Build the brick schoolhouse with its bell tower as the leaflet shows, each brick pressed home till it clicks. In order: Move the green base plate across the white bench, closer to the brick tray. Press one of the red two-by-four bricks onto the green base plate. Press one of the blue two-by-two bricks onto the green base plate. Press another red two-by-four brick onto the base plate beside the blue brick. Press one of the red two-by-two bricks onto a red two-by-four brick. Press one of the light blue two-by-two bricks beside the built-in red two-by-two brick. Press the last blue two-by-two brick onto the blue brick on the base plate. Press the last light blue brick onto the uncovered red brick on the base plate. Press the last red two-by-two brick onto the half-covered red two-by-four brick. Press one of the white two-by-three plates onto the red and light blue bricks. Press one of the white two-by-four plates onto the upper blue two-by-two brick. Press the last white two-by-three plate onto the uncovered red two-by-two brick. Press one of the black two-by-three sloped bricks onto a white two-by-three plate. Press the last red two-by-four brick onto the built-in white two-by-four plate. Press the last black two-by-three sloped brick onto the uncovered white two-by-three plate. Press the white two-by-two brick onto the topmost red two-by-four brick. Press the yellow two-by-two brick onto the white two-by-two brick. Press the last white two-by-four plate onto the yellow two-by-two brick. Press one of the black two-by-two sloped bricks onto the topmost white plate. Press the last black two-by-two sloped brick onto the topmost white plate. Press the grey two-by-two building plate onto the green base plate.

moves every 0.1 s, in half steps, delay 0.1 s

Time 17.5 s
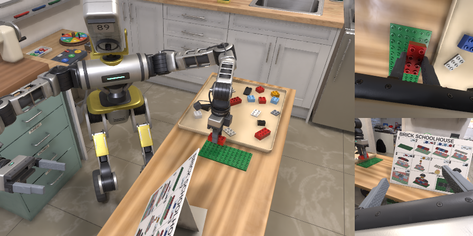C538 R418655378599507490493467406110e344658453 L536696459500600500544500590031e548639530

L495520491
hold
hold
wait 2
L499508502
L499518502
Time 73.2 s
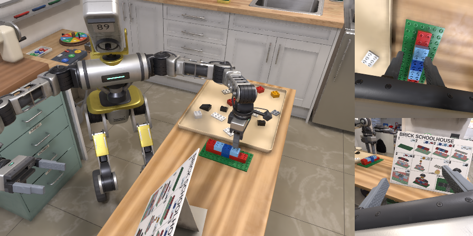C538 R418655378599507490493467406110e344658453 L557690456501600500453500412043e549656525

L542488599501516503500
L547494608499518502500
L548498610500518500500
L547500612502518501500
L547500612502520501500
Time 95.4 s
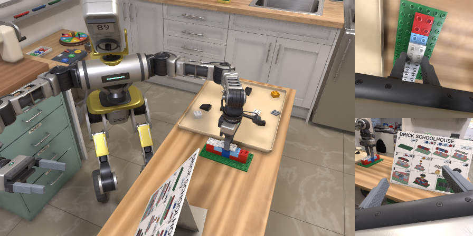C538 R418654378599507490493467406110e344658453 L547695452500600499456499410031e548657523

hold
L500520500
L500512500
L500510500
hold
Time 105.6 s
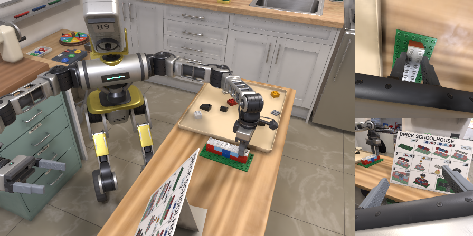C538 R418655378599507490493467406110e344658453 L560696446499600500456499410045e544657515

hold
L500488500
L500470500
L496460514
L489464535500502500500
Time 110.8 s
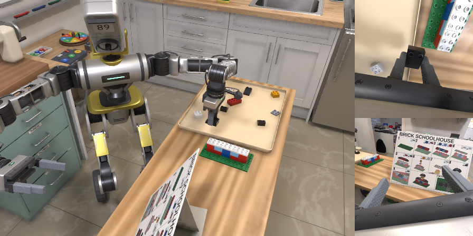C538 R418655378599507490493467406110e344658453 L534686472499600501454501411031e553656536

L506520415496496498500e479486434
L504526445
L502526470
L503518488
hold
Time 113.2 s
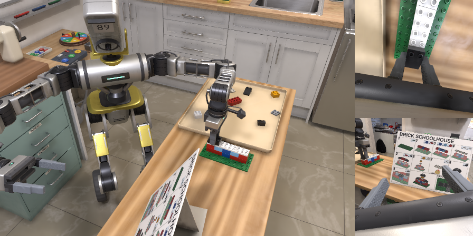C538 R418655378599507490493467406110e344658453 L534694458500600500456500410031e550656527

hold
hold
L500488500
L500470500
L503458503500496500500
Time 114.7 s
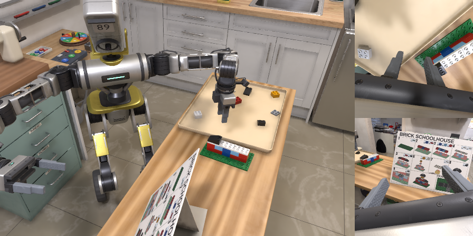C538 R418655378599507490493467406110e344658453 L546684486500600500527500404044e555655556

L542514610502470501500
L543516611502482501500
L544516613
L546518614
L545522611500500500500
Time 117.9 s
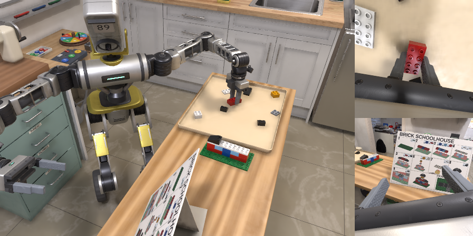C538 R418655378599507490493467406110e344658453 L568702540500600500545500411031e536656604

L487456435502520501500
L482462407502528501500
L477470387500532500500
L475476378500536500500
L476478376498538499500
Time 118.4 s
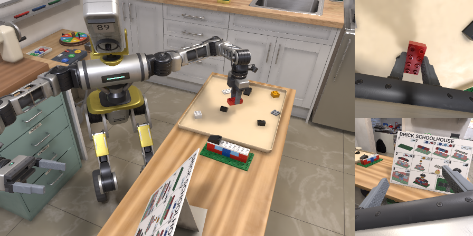C538 R418655378599507490493467406110e344658453 L563692518500600501524501403031e550659582

L476480376498538499500
Re502500501 L474482375498536499500e523512368
L472484374500538500500e509502369
Re499498502 L474484375500538500500e497486377
L474490375498538499500e485470384
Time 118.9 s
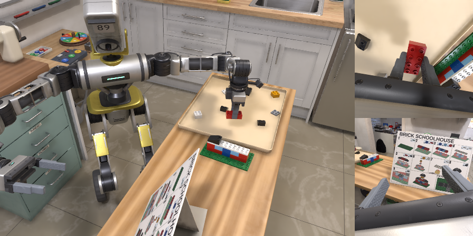C538 R418654378599507490493467406110e344658453 L556687484499600501488501401031e555661546

L473490377498536499500e476454396
L476494389498532499500e470454408
L482498407498528499500
L486508433498520499500
L490518458498512499500
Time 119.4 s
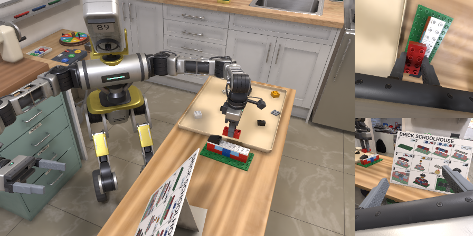C538 R418655378599507490493467406110e344658453 L549685455500600501459501409031e548652522

L495528482498506499500
L495532496
L497522501
L499508502
hold
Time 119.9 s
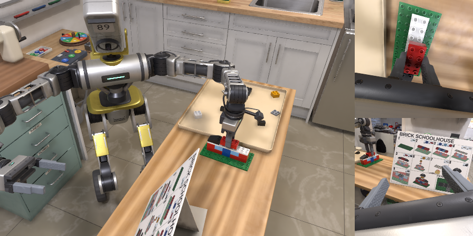C538 R418655378599507490493467406110e344658453 L548691452500600500456500410031e547654521

hold
L499502506499502502500
L500502511
L500502509
L499502502
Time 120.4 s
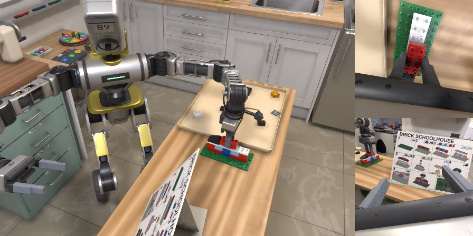C538 R418655378599507490493467406110e344658453 L548691453499600500455499411031e548655523

L498506499
L497508501
L499516502
L500524500
L502528501
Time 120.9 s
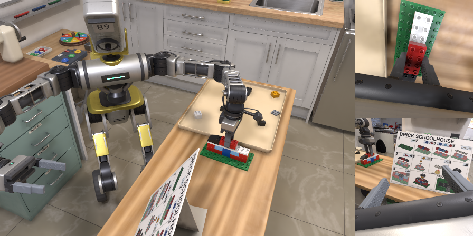C538 R418654378599507490493467406110e344658453 L547692453500600499455499411031e549656524

hold
L502514501
L502504501
L502502501
hold
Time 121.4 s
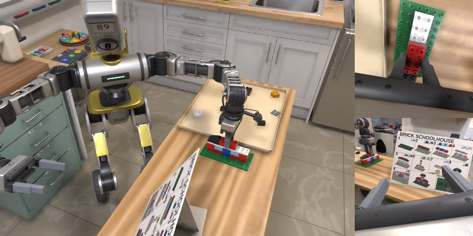C538 R418655378599507490493467406110e344659453 L547693453500600499455499411031e549656524

hold
hold
L500502500502500501514
L500502500502500501513
hold
L500500500500500500500
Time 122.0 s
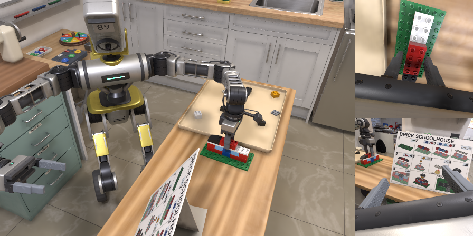C538 R418655378599507490493467406110e344658453 L548693453499600500455500411044e549656523

L500496500
L500480500
L500464500500502500500
L501466507500508500500
L504478515500516500500
L512488527500530500500
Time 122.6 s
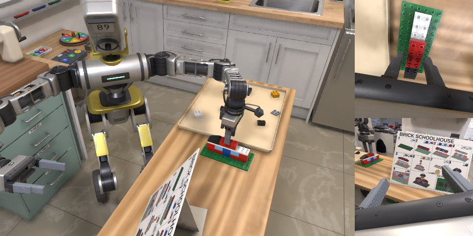C538 R418655378599507490493467406110e344658453 L548687455499600500449500414044e548653524

L514492539500542500500
L518496549500554500500
L522498555500562500500
L522500560500566500500
L521500562500566500500
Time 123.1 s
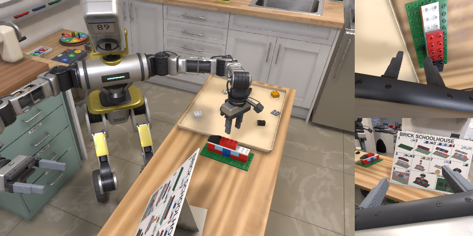C538 R418655378599507490493467406110e344658453 L553686468500600500414500450044e553655536

L523500562500566500500
L524502565500566500500
L527504573500566500500
L528504580502564501500
L533504589502562501500
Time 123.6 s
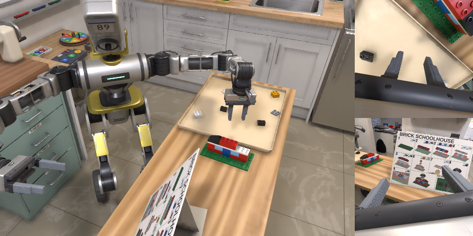C538 R418655378599507490493467406110e344658453 L560686487500600500400500508044e556658554

L536504597500556500500
L540506609500546500500
L541508616500536500500
L542508619500522500500
L544508619502510501500e469516587
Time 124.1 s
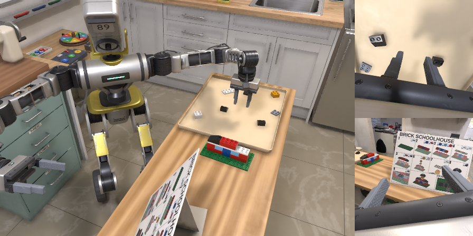C538 R418655378599507490493467406110e344658453 L571688516500600499411500545044e551661580

L544510619e462512582
Re499498502 L544512619e456494581
L544512619e449470578
L543514617e445450570
L538516604e447446557
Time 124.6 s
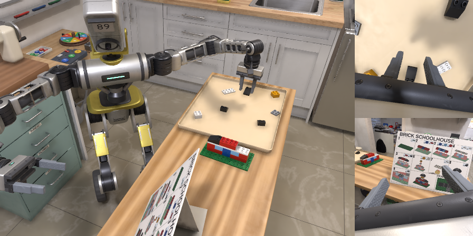C538 R418655378599507490493467406110e344658453 L583691549499600500411499546044e539657602

L533516589e460458537
L525520563
L514522539
L505514518
hold
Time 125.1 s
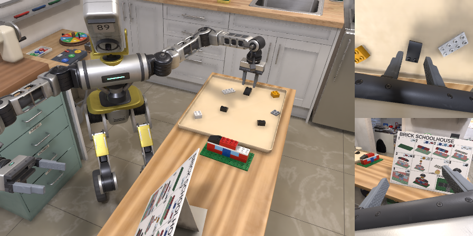C538 R418655378599507490493467406110e344659453 L588696564499600500411499546044e532651608

hold
L501500498
L501502498
L499516497500502500500
L499530497
L499536497
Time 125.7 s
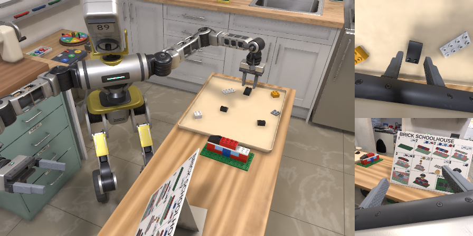C538 R418655378599507490493467406110e344659453 L588699563500600500412500547044e532652608

L498536499
L500528500
L500516500
L500508500
L500502500
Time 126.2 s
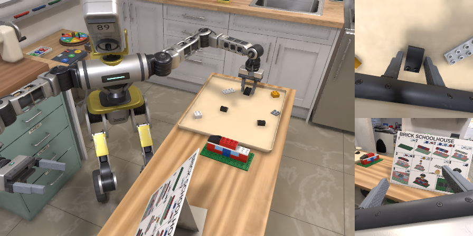C538 R418655378599507490493467406110e344659453 L588706563500600500412500547044e532652608

hold
L500500500500500500460
L500500500500500500460
L500500500500500500468
hold
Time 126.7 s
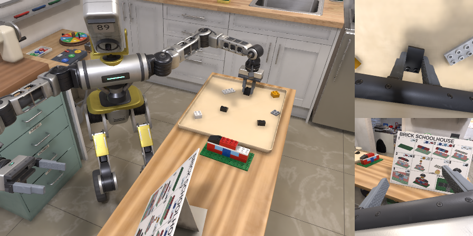C538 R418655378599507490493467406110e344659453 L588706563500600500412500547031e532652608

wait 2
L499482497
L498466488500496500500
L493460466500486500500
L488464442500478500500e523502477
L481468418500468500500e536506463
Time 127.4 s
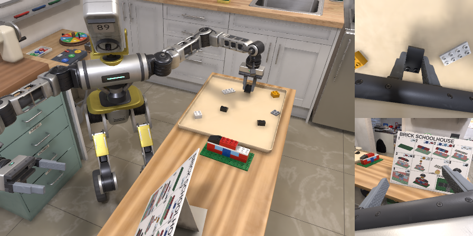C538 R418655378599507490493467406110e344659453 L586698556500600500408500539031e535652606

L479472399500462500500e542510453
L476476389500458500500
L475480387500456500500
L475484387500454500500
L475486387500454500500
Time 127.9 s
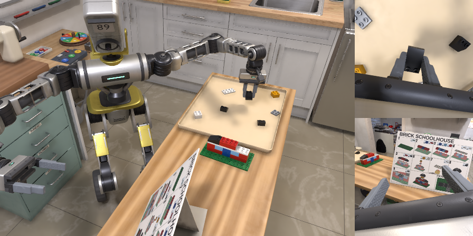C538 R418655378599507490493467406110e344658453 L580692527500600500400500501031e547655589

L475486387500454500500
L475488387500456500500
L476488385498456499500
Re502500501 L476490385498454499500e516520387
L475490387500454500500e509504390
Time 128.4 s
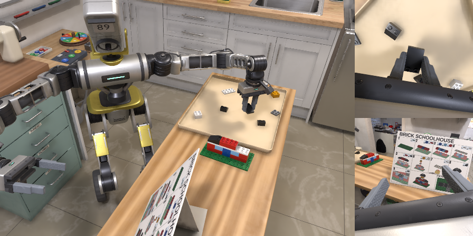C538 R418655378599507490493467406110e344658453 L573688497499600500408499460031e555663560

L475488387501456498500e499492393
Re499498502 L473492386501456498500e490480398
Re500502500 L473494386498454499500e481466402
L475494387498454499500e473462407
L478494390498458499500e464466403
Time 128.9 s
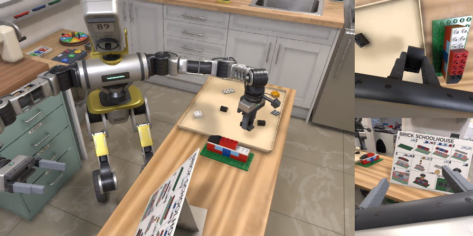C538 R418655378599507490493467406110e344659453 L566686466499600501433500426031e552657531

L480498402498462499500
L482504420498468499500
L487512444498478499500
L491518466500486500500
L493528486500494500500
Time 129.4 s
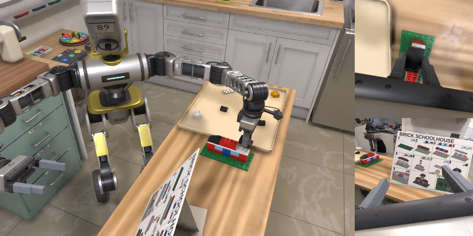C538 R418655378599507490493467406110e344659453 L562687447500600500454500411031e542653513

L494532498
L497520503
hold
L500500500
hold
hold
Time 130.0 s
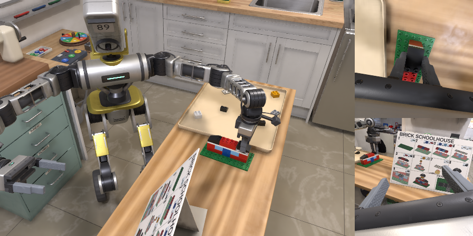C538 R418655378599507490493467406110e344659453 L561692447500600500455500411031e543656514

L499502502
L497504503
L497506503
L497508501
L500516500
L500522500
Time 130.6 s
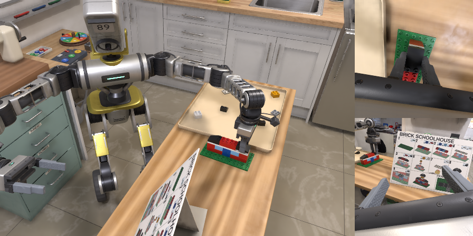C538 R418655378599507490493467406110e344659453 L560693447500600500455500411031e544657515

L502524501
hold
L502514501
L502504501
L502502501
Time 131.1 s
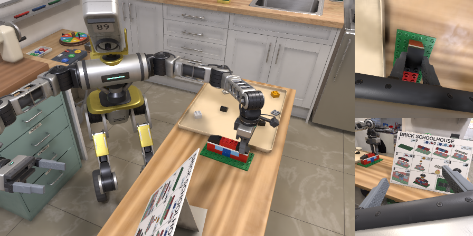C538 R418655378599507490493467406110e344659453 L560694447500600499455499411031e544657515

hold
hold
L500502500502500501515
L500502500502500501513
L500500500
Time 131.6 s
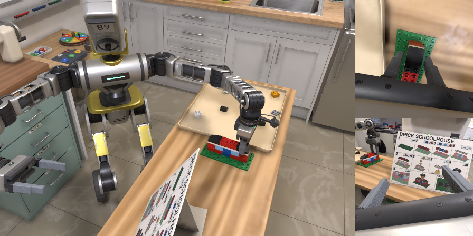C538 R418655378599507490493467406110e344659453 L561694447500600500454500411045e544657515

hold
L500488500
L500468500
L497456503500498500500
L493456512500496500500
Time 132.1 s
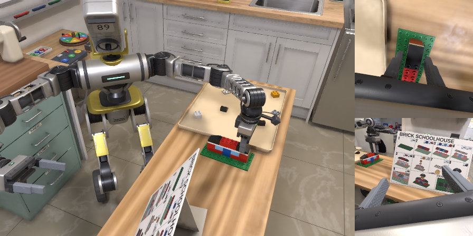C538 R418655378599507490493467406110e344659453 L560688447500600500455500411044e543654514

L483464530500492500500
L471474553498484499500e534490563
L456490577500478500500e541488590
L445502596502472501500e539500600
L439510604502470501500
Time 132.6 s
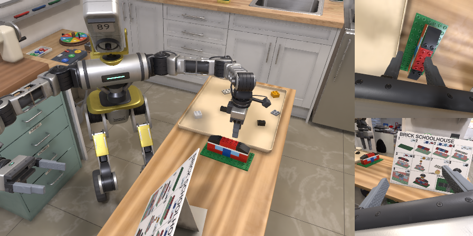C538 R418655378599507490493467406110e344659453 L551683463501600499470500405044e551652532

L438514608501468503500
L437516610501468503500
L437518610501468503500
L436520607501468503500
L436524607501468503500
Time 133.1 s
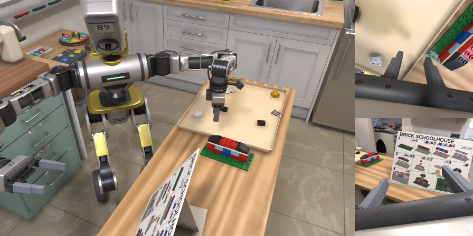C538 R418655378599507490493467406110e344659453 L535687492501600499499499400044e555657557

L442526599504470502500
L449526587504474502500
L460528568501480503500
L475530543501488503500
L486522522501494503500
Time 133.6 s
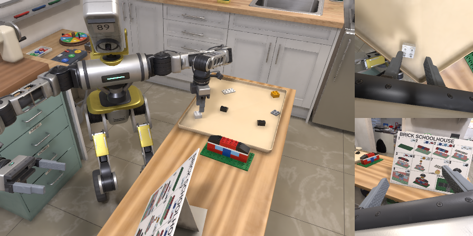C538 R418655378599507490493467406110e344659453 L523695513500600499519499402044e553660575

L494510508
hold
hold
L502516501
L502530501
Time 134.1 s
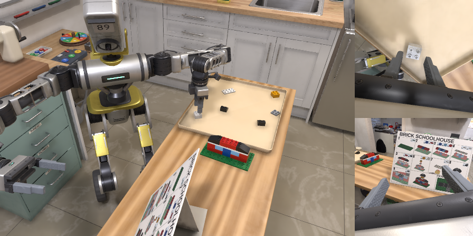C538 R418655378599507490493467406110e344659453 L522697514500600500520500402044e552661577

L500536500
L500534500
L500526500
L500514500
L500506500
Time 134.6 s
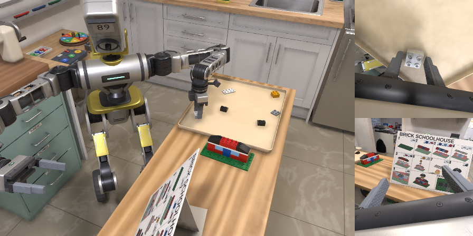C538 R418655378599507490493467406110e344659453 L522705514500600500520500402044e552661579

hold
hold
L500500500500500500460
L500500500500500500460
L500500500500500500469
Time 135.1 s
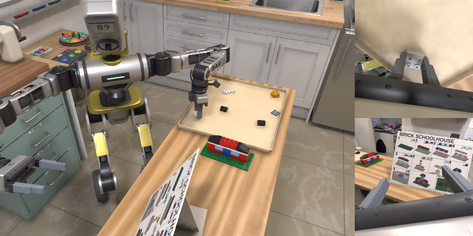C538 R418655378599507490493467406110e344659453 L522705514500600500520500402031e552661579

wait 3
L502480496500502500500
L504462491
L512454472500508500500
L522454450500516500500
L533456425501524498500
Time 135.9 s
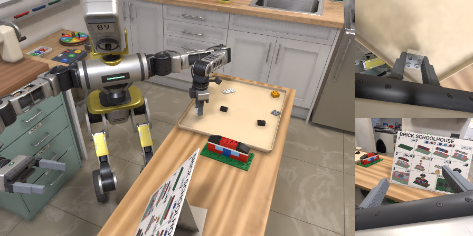C538 R418655378599507490493467406110e344659453 L524697509500600500516500401031e554660571

L541460406501530498500
L545466397500534500500e506482407
L546472394498534499500e500478410
L547476392498534499500
L547480392498536499500
